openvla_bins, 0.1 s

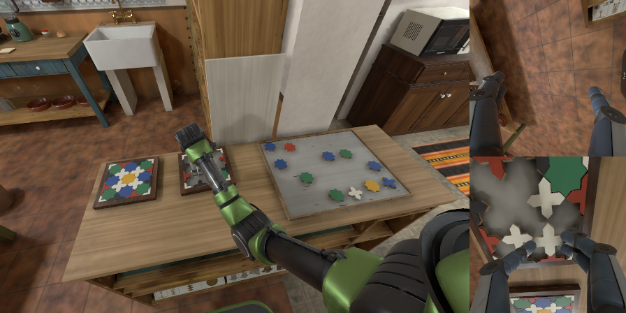R -156 44 827, 0 69 72, 23 70 -67, 37, tips 0 -27 144, 12 28 146, -12 27 146. L -509 615 587, -44 58 69, 89 37 26, 126, tips 0 75 145, 12 -74 147, -12 -74 146. Base. Head -12 47. Camera 1499, 0 -68 -73

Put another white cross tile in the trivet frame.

128 131 131 128 127 127 45 128 128 128 128 128 128 128 128 128 128 128 128 128 128 128 255 128 128 128 128 128 128 128 128 128 128 128 128 128 128
